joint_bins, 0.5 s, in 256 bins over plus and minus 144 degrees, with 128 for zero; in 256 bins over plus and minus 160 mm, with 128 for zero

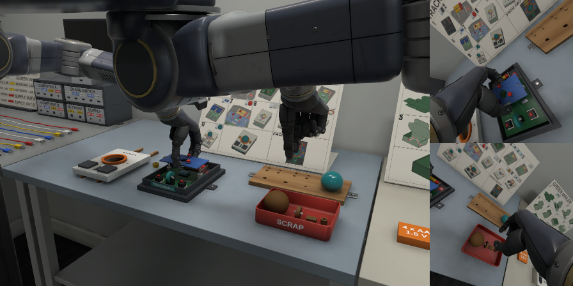R joints 97 100 -87 133 74 -57 45, 370 -294 153, 0 0 -100, 100 0 0, 12, tips 15 28 124, 15 66 126, 6 44 74, -10 40 66, -21 39 59. L joints 13 83 -98 107 47 -90 96, 425 -6 63, -5 4 -100, -100 -1 5, 58, tips 15 -10 124, 24 -83 125, 7 -83 125, -10 -43 56, -22 -42 51. Torso joints 518. Base. Camera -270 -466 382, 83 45 -32, 48 -88 0

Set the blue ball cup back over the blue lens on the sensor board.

128 128 128 128 128 128 128 32 128 128 128 128 128 128 128 128 128 128 128 128 128 128 128 128 127 127 128 127 129 128 115 128 128 128 128 128 128 128 128 128 128 128 128 128 128 128 128 128 128 128
